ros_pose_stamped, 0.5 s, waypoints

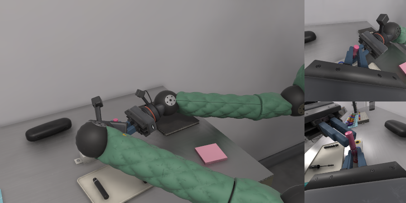R 839 232 50, 60 76 -26, 78 -62 0, 14. L 836 240 100, 14 -90 -41, -99 -15 0, 14. Camera 495 977 649, 25 -83 -50, -96 -29 0
right_pose: {position: {x: 0.8386, y: 0.2324, z: 0.0503}, orientation: {x: -0.714, y: -0.346, z: -0.547, w: 0.265}}
right_gripper: {position: 0.0141}
left_pose: {position: {x: 0.8360, y: 0.2396, z: 0.1004}, orientation: {x: 0.636, y: -0.549, z: 0.411, w: 0.353}}
left_gripper: {position: 0.0138}

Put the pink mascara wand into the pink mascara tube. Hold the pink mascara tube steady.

right_pose: {position: {x: 0.8390, y: 0.2321, z: 0.0504}, orientation: {x: -0.714, y: -0.346, z: -0.548, w: 0.264}}
right_gripper: {position: 0.0097}
left_pose: {position: {x: 0.8355, y: 0.2391, z: 0.0981}, orientation: {x: 0.636, y: -0.548, z: 0.413, w: 0.352}}
left_gripper: {position: 0.0258}
